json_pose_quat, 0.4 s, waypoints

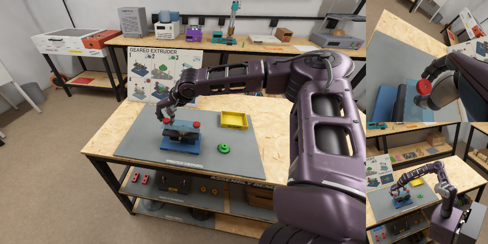R 534 -145 128, 0 0 -100, 87 49 0, 31, tips 12 17 104, 20 61 105, 5 61 105, -8 34 50, -18 34 44. Base. Head -24 42. Camera 127 -36 493, 68 -30 -67, -40 -92 0
{"arm": {"position": [0.534, -0.145, 0.128], "rotation": [0.002, -0.504, -0.864, 0.001], "gripper": 0.031, "thumb": [0.012, 0.017, 0.104], "index": [0.020, 0.061, 0.105], "middle": [0.005, 0.061, 0.105], "ring": [-0.008, 0.034, 0.050], "little": [-0.018, 0.034, 0.044]}, "base": [0.000, 0.000, 0.000], "head": [-0.413, 0.729]}

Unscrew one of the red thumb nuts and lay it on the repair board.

{"arm": {"rotation": [0.000, -0.807, -0.591, -0.001], "gripper": 0.032, "thumb": [0.013, 0.017, 0.104], "index": [0.020, 0.062, 0.105], "middle": [0.005, 0.060, 0.105], "ring": [-0.008, 0.034, 0.053], "little": [-0.017, 0.034, 0.047]}, "head": [-0.411, 0.730]}
